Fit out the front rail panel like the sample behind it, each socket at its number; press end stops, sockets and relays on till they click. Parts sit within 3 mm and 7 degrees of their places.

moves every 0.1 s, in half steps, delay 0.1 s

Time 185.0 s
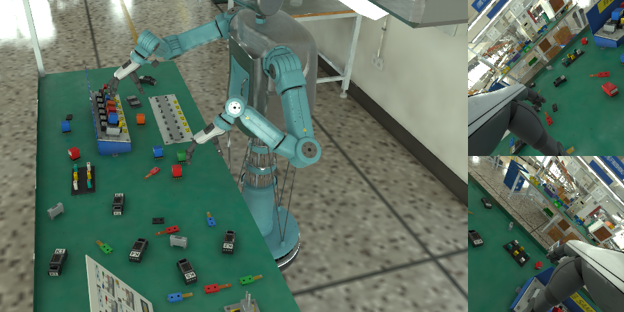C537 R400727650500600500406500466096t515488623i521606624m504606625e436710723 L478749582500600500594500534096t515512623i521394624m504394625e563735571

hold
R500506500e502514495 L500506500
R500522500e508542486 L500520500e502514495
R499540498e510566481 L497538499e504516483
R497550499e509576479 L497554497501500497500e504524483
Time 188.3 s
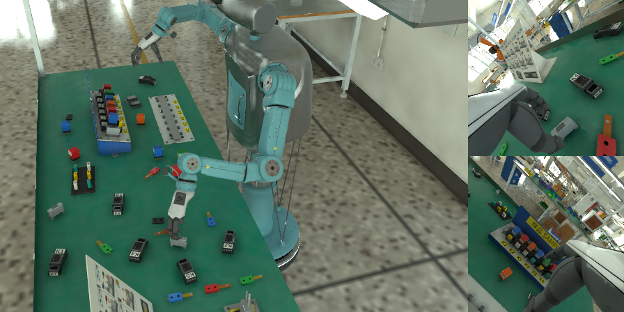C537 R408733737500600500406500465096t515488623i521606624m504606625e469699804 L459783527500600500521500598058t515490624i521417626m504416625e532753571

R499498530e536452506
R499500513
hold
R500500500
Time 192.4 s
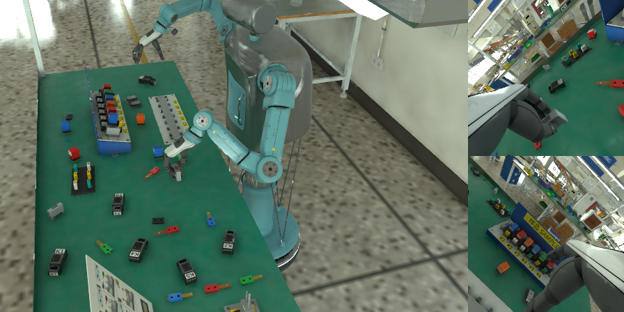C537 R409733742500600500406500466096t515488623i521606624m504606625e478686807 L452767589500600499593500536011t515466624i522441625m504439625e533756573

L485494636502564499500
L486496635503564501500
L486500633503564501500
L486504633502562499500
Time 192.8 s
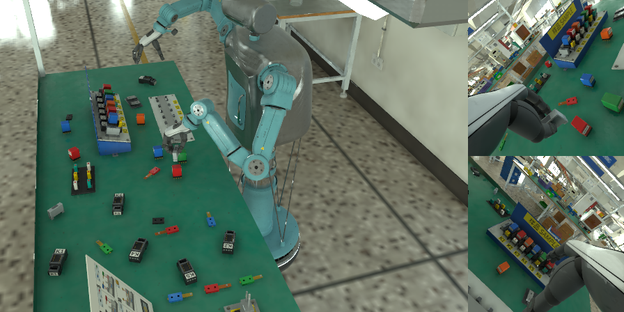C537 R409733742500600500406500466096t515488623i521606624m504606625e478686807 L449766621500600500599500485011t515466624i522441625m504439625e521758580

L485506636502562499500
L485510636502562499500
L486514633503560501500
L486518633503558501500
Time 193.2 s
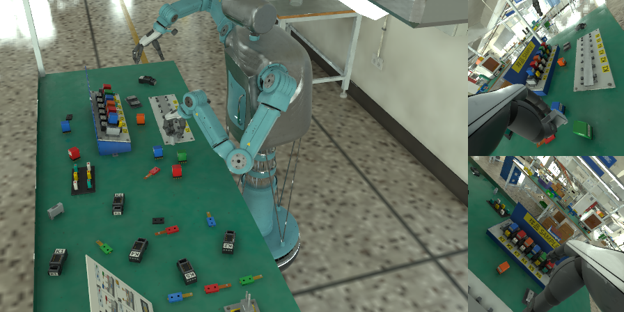C537 R409733742500600500406500466096t515488623i521606624m504606625e478686807 L446767645501600500585499448011t515466624i522441625m504439625e510758588

L486522633503558501500
L487530631502556499500
L487540626500552500500
L486550616501548502500
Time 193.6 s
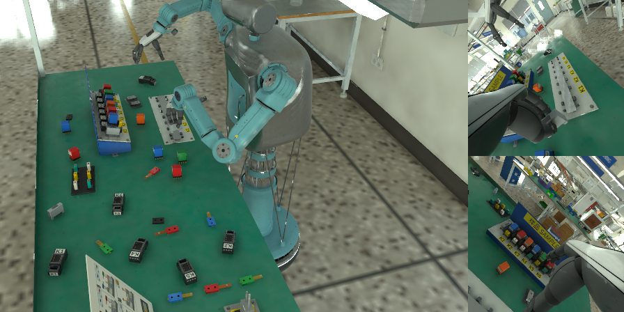C537 R409733742500600500406500466096t515488623i521606624m504606625e478686807 L444773673501600500557499418011t515466624i522441625m504439625e498757602

L489560592503540501500
L493562562503532501500e480488527
L497556533503520501500e489490506
L498540511503510501500
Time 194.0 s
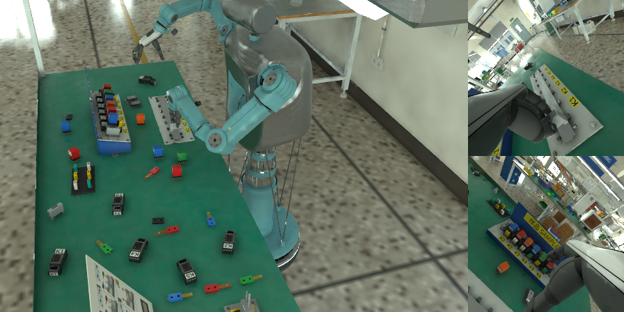C537 R409733742500600500406500466096t515488623i521606624m504606625e478686807 L442786690500600500532500405011t515466624i522441625m504439625e491754613

L499522503i498513495m500506497
L500508500500500500500
hold
hold
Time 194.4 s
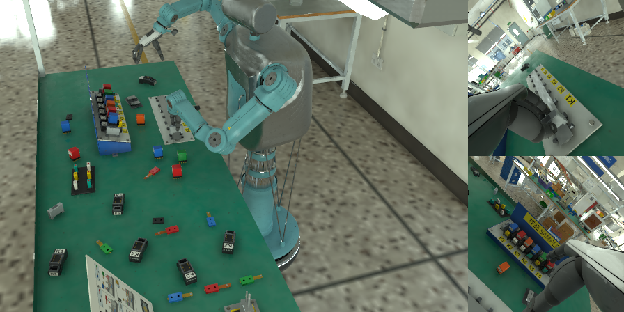C537 R409733742500600500406500466096t515488623i521606624m504606625e478685807 L442789691500600500531500405011t515466624i520441625m504440625e492755613

Lt502483494
L498502501502498499500t502478491i500516494m501507497
L496508501506498500500t502477491
L498516501506498500500i500517493
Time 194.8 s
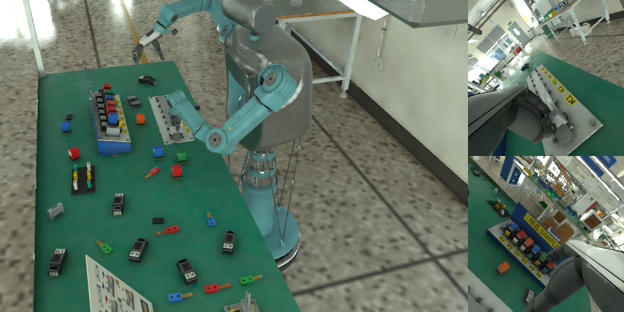C537 R409733742500600500406500466096t515488623i521606624m504606625e478685807 L442790691500600502532502405010t515466624i521441625m504440625e493755613

L500524500m500508497
L500524500
L500518500
L500514500
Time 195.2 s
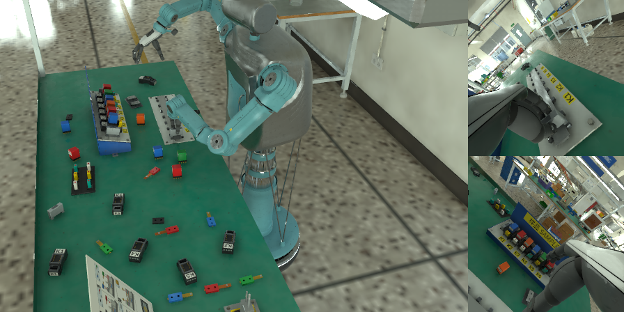C537 R409733742500600500406500466096t515488623i521606624m504606625e478685807 L442794691500600503532503405010t515466624i523441625m504440625e494757614

L500514500
L500512500
L500518500
L500520500499500498500
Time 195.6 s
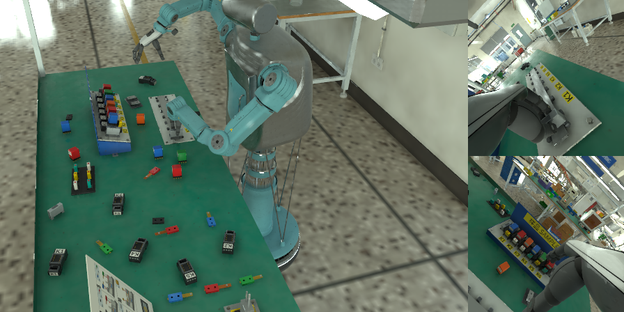C537 R409733742500600500406500466096t515488623i521606624m504606625e478685807 L442795691500600504532504405010t515466624i523442625m504440625e495757614

L501522497
L501522497
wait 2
L501510497t501484495i498510497m500504499
L501502497t500496499i499502499m500501500
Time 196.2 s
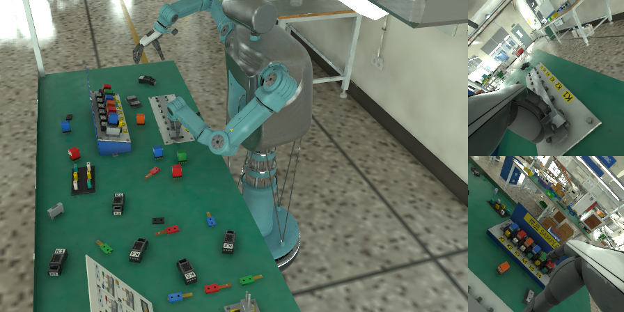C537 R409733742500600500406500466096t515488623i521606624m504606625e478685807 L442795691500600504532504405010t515467624i523442625m504441625e495757614

L499502498t500501500i500499500m500499500
Lt500502500
Lt500502500i501499500m500498500
Lt500502500i501498500m500498500
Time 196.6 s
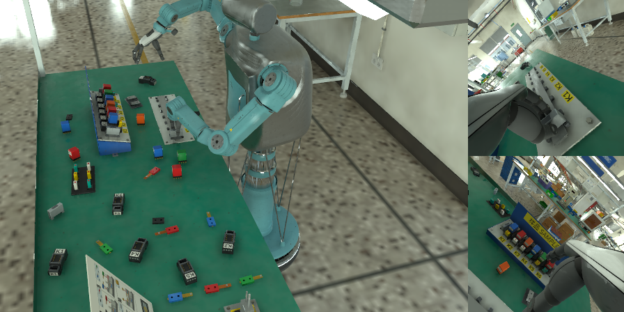C537 R409733742500600500406500466096t515488623i521606624m504606625e478685807 L442795691501600503532503405014t515468624i522440625m504439625e494757614

Lt500506500i500492500m500493500
Lt500511500i500485500m500488500
Lt500514500i499484500m500485500
Li499489500
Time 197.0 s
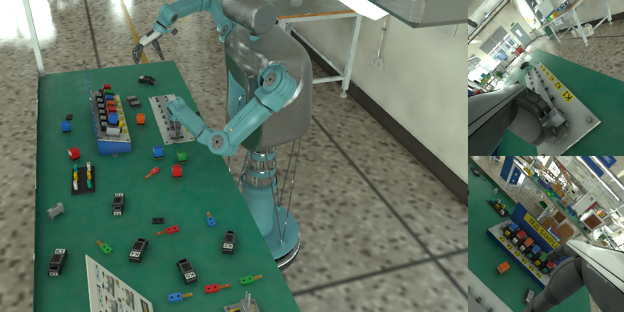C537 R409733742500600500406500466096t515488623i521606624m504606625e478685807 L442796691501600503532503405031t515476624i523429625m504430625e495757614

hold
Li499499500
L500498500
L501482502t500506500i499495500m500495500
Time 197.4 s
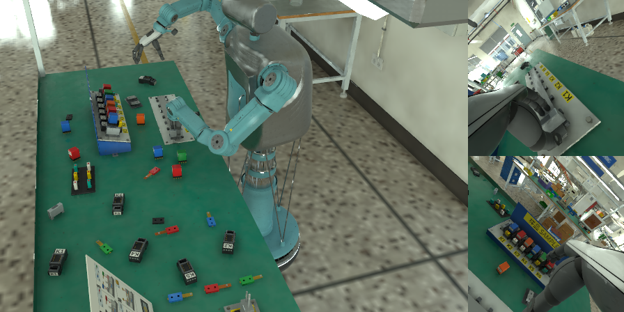C537 R409733742500600500406500466096t515488623i521606624m504606625e478685807 L442796691501600503532503405047t515484624i522422625m504422625e495757614

L500462500
L502448476498496501500
L503446445499490503500i500498500
L506458412499486503500
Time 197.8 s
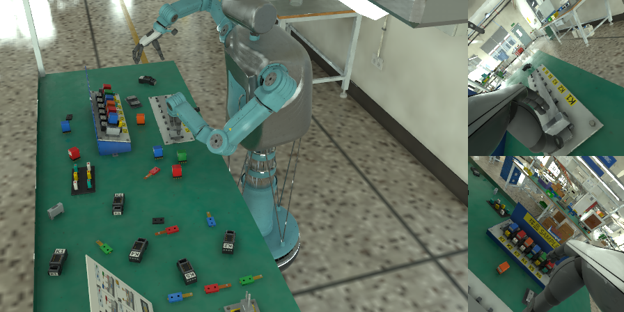C537 R409733742500600500406500466096t515488623i521606624m504606625e478685807 L442787688500600503534503406057t515489624i521417625m504417625e494755609

L507472388499482503500
L509484375497480503500
L509492371497478503500
L509496371497476503500
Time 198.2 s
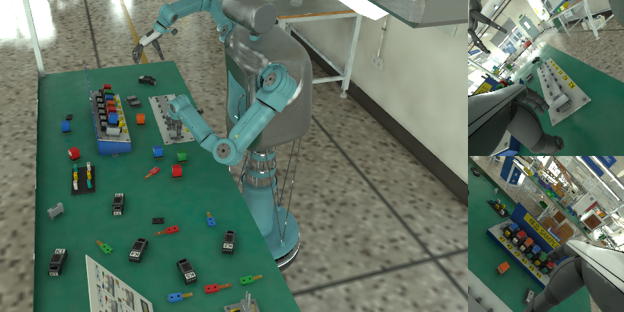C537 R409733742500600500406500466096t515488623i521606624m504606625e478685807 L443782664497600502547503412058t515490624i521417625m504417625e504755590

L510496372495476504500
L508498373495476504500
L507500371495476504500
L507500371494476502500
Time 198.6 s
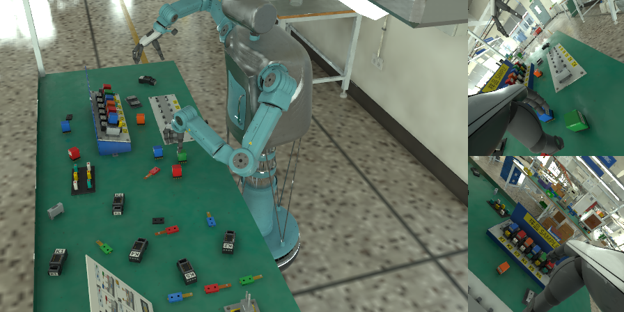C537 R409733742500600500406500466096t515488623i521606624m504606625e478685807 L445781636494600498562503421058t515490624i521417625m504417625e518752574

L508500373494474502500
L508502373495474504500
L509502371495474504500
L510502372494474502500
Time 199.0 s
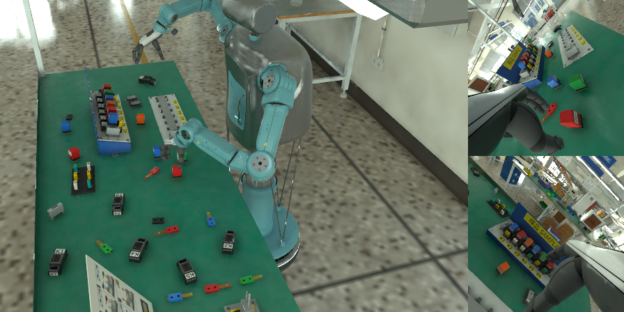C537 R409733742500600500406500466096t515488623i521606624m504606625e478685807 L446781612492599494574502432058t515490624i521417625m504417625e529747566

L508504373493474503500
L506504374493474503500
L507504371494472502500
L507502371494474502500
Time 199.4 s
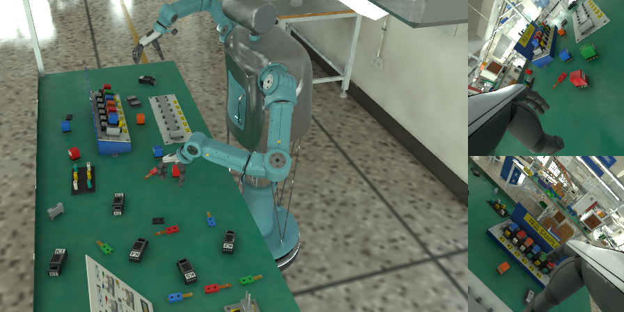C537 R409733742500600500406500466096t515488623i521606624m504606625e478685807 L448781582492599488586501450058t515490624i521417625m504417625e542737557

L507502371493474503500
L508504373493474503500
L508504373494474500500
L507502371494476500500
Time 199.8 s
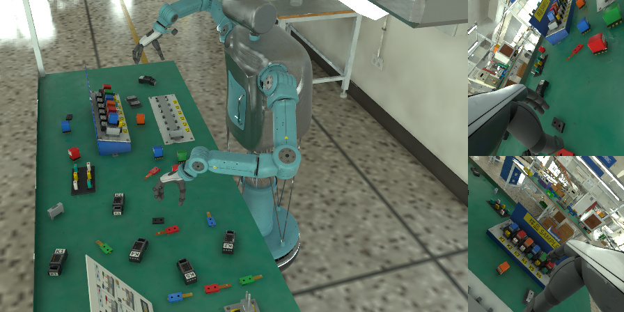C537 R409733742500600500406500466096t515488623i521606624m504606625e478685807 L450782554493598482594501467058t515490624i521417625m504417625e546732555

L507502371494478500500
L508504373494478500500
L506502374494478500500
L507502386494480500500
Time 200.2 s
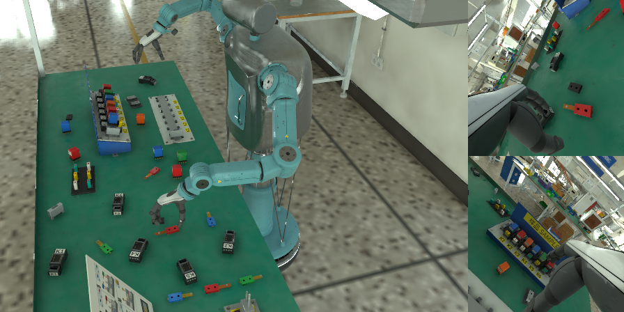C537 R409733742500600500406500466096t515488623i521606624m504606625e478685807 L451783527496597478599500483058t515490624i521417625m504417625e543731554

L505502404494484500500
L503500428496490500500
L501500451496494501500
L499500475498496501500
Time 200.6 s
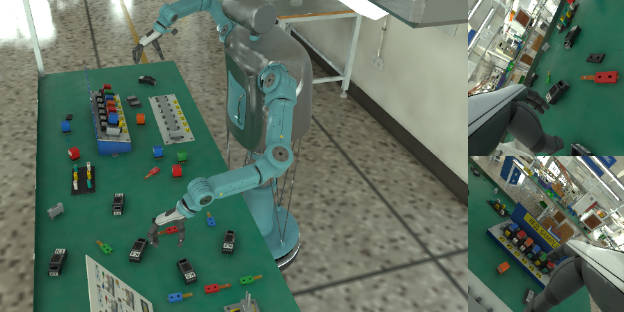C537 R409733742500600500406500466096t515488623i521606624m504606625e478685807 L453783508498597475600500493058t515490624i521417625m504417625e536731555

L499500492
hold
hold
B501500498
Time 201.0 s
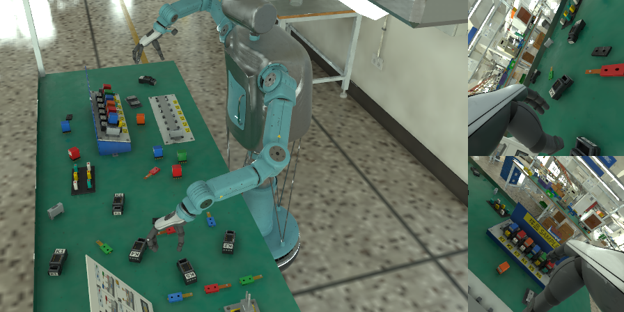C537 R409733742500600500406500466096t515488623i521606624m504606625e478685807 L453783506499597475600500494058t515490624i521417625m504417625e535731555

B503502490
B507505476
B512507462
L499502498 B516509450
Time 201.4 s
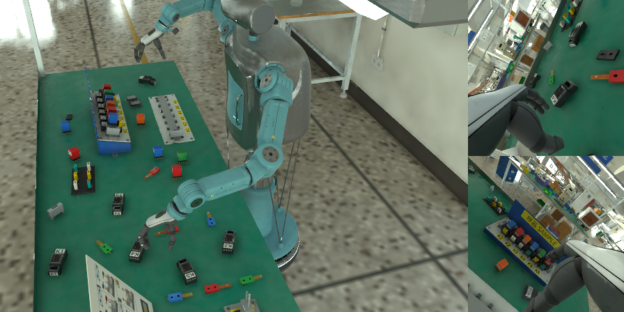C537 R410733746500600500405500470096t515488623i521606624m504606625e481685807 L442783508497597475599500489058t515490624i521417625m504417625e530731554

B519510441
B521511434
B523512429
B523513428
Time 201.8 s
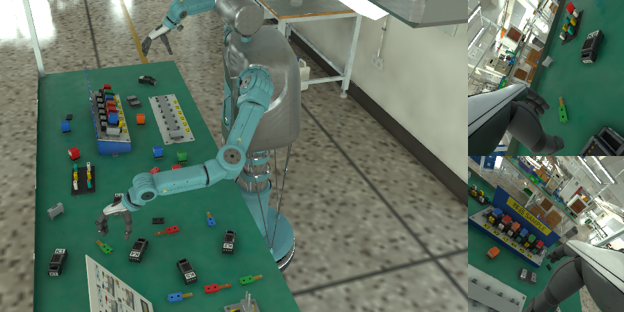C537 R417733762500600500401500489096t515488623i521606624m504606625e497685809 L404783522493597476596500471058t515490624i521417625m504417625e500731551

B522513429
B521511433
B519510440
B516509450
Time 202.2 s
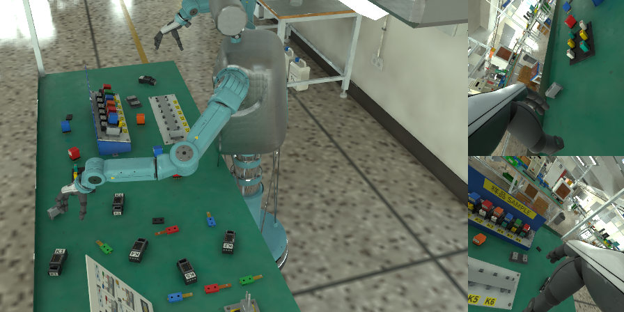C537 R430733780500600500401500512096t515488623i521606624m504606625e521685805 L361783549487597478586500449058t515490624i521417625m504417625e456731555

B512507461
B508505473
B504502487
hold
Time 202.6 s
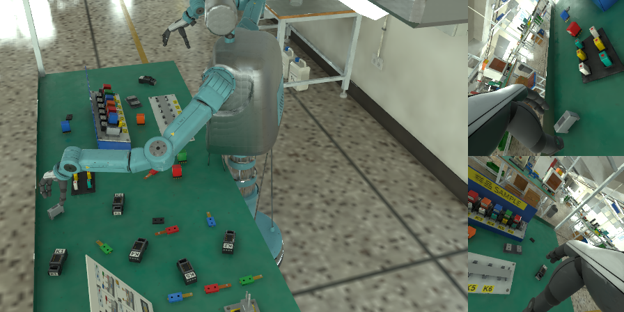C537 R435733785500600500402500521096t515488623i521606624m504606625e529685803 L346783562485597479581500442058t515490624i521417625m504417625e442731560

hold
hold
hold
hold
L496522501t500495500i500504500m500504500
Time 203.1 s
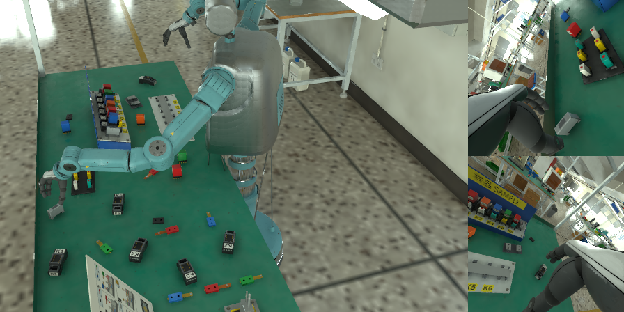C537 R435733785500600500402500521096t515488623i521606624m504606625e529685803 L347783562485597479581500442058t515490624i521417625m504417625e443731560

L494544502t500489500i500510500m500509500
L497556503t500496500i500502500m500501500
L498554501t501489499i500506499m500503499
L500540500t500498500i500503500m500503500
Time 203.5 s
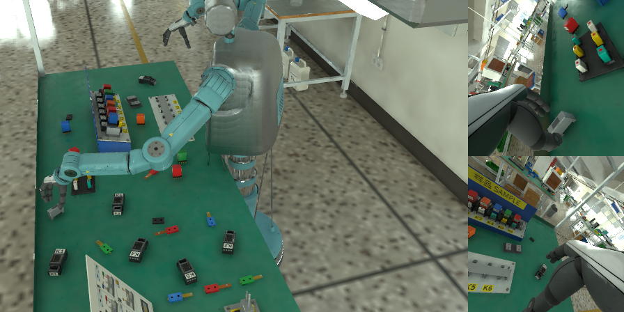C537 R435733785500600500402500521096t515488623i521606624m504606625e529685803 L346792562485597479581500442046t515483624i521422625m504422625e441735564

L500522500t500497500i500505500
Lt500499501m500504501
L500502500t500496500i500503500m500501500
Lt501486497i500509498m500504499
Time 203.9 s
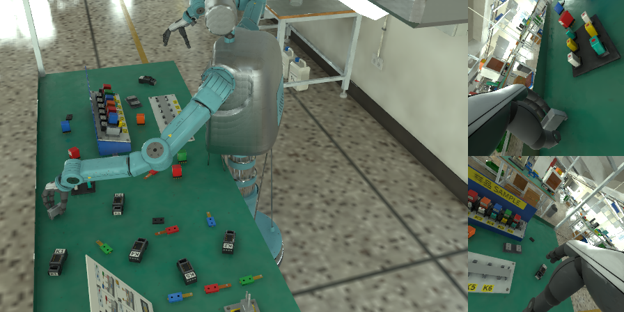C537 R435733785500600500402500521096t515488623i521606624m504606625e529685803 L346796562485597479581500442038t515480624i521427625m504426625e440736565

Lt500498500i500502500m500502500
Lt500503500i500498500m500501500
L500500500t499501501i500501501m500503500
L500500500498500501500t500493500i500509500m500509500
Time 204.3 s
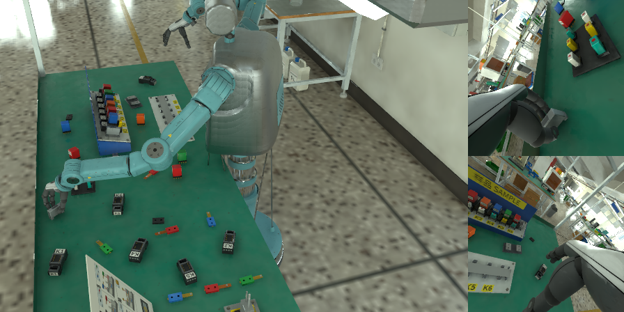C537 R435733785500600500402500521096t515488623i521606624m504606625e529685803 L346796562485597479581500442032t515475624i521429625m504428625e440736565

L500502500t500490500i500511500m500511500
Lt500490500i500510500m500511500
Lt500498500i500504500m500505500
Lt500503500i500499500
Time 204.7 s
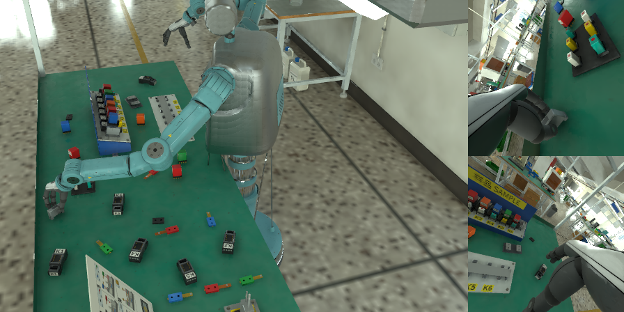C537 R435733785500600500402500521096t515488623i521606624m504606625e529685803 L346796562485596478581500442013t515467624i521439626m504439625e440736565

L502502499t500495498i500504498m500501499
Lt501487496i500508497m500503498
Lt502481494i499512496m500504498
Lm500505498
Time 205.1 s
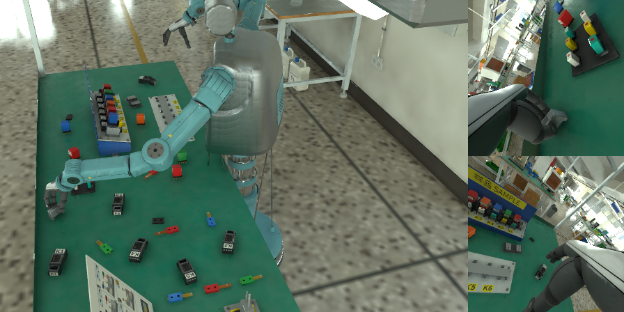C537 R435733785500600500402500521096t515488623i521606624m504606625e529685803 L346796562485596478581500442012t515467624i521440625m504440625e441736565

hold
Lt502484495
Lm501505498
hold
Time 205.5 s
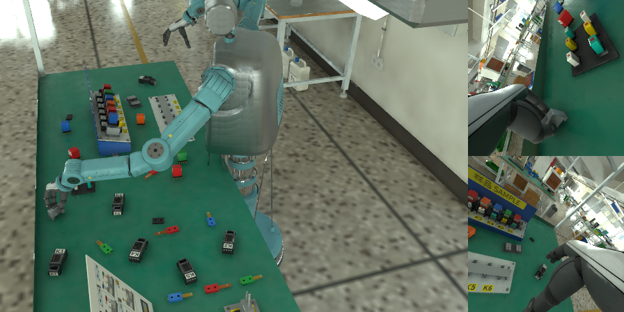C537 R435733785500600500402500521096t515488623i521606624m504606625e529685803 L346796562485596478581500442011t515466624i520440625m504440625e441736565

hold
L498482501
L497468499
L499474498
L502492499502500499500
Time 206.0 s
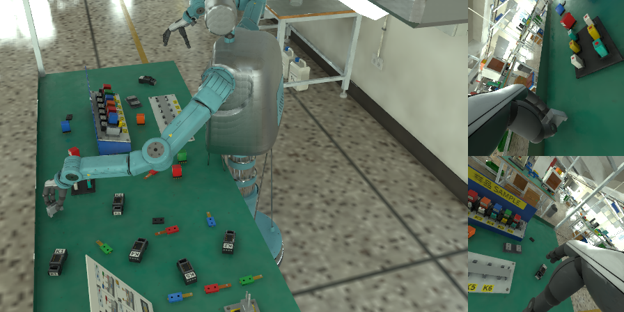C537 R435733785500600500402500521096t515488623i521606624m504606625e529685803 L346792562485596478581500442011t515466624i520440625m504440625e441735563

hold
L500500500
hold
L498496505
L491484516
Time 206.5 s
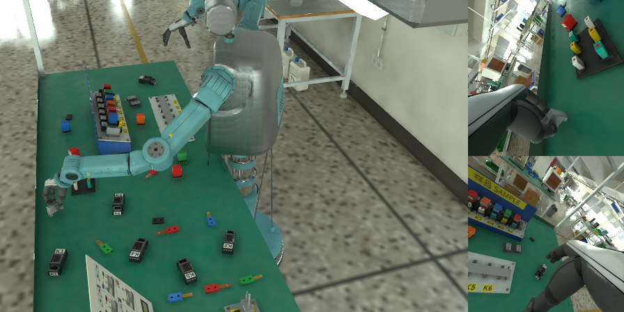C537 R435733785500600500402500521096t515488623i521606624m504606625e529685803 L346792562485597479581500442011t515466624i520440625m504440625e441735563

L482460539500502500500e489484500
L475430565e482472498
L475402586500502500500e476462498
L480384601e472452500
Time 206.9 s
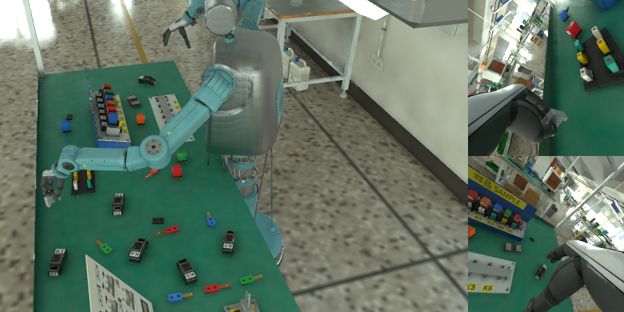C537 R435733785500600500402500521096t515488623i521606624m504606625e529686803 L343784570485597479581500441011t515466624i520440625m504440625e439732563

L491376606500498500500e472446500
L505376600500494500500e474442499
L519384591502490499500e477442500
L526396576502486499500e483444500
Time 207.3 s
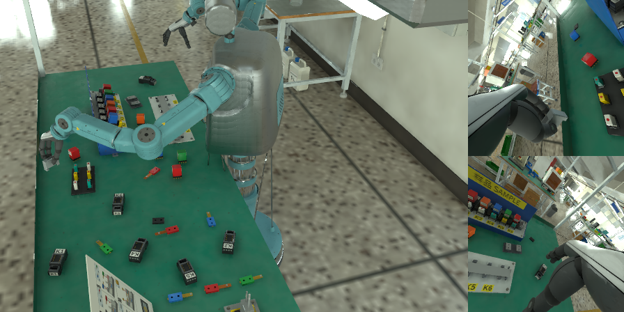C537 R435733785500600500402500521096t515488623i521606624m504606625e529685803 L341755594485596478582500443011t515466624i520440625m504440625e432718563

L531414559502484499500e489446498
L531432542502486499500e492454496
L526452529502488499500e495466498
L516472515500492500500e497480499
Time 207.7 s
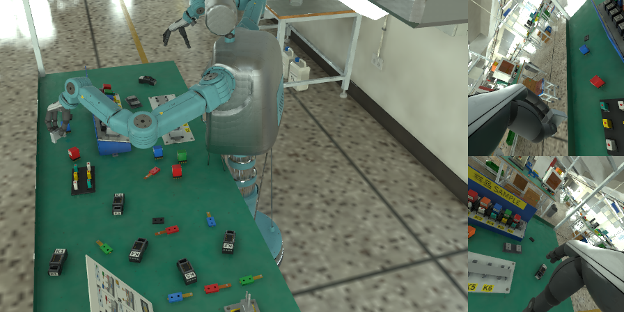C537 R435733785500600500402500521096t515488623i521606624m504606625e529686803 L347738605487597477588500452011t515466624i520440625m504440625e431708562

L507488506
L501498502
hold
hold
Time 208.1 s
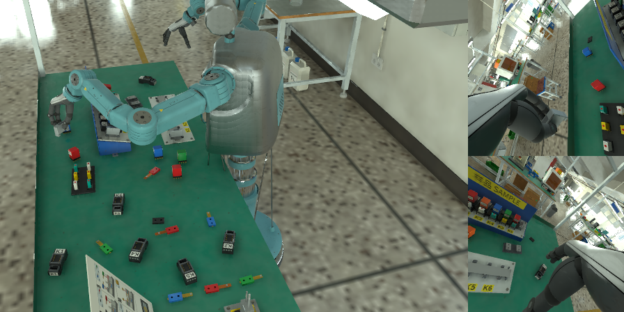C537 R435733785500600500402500521096t515488623i521606624m504606625e529685803 L349736606488596477589500455011t515466624i520440625m504440625e430707562

hold
B499499499
B498496493
B495490482
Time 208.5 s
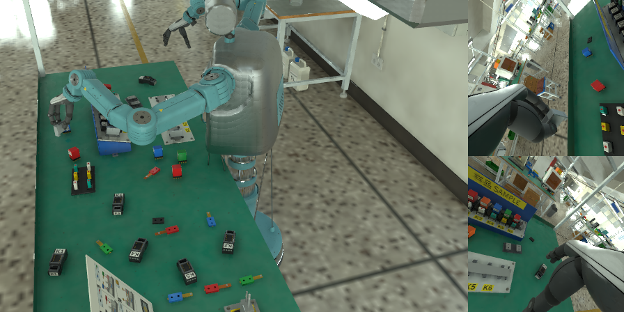C537 R437733786500600500402500522096t515488623i521606624m504606625e531685803 L349736608488597477589500454011t515466624i520440625m504440625e430707564

B491484470
B487478460
B484473450
B481468442
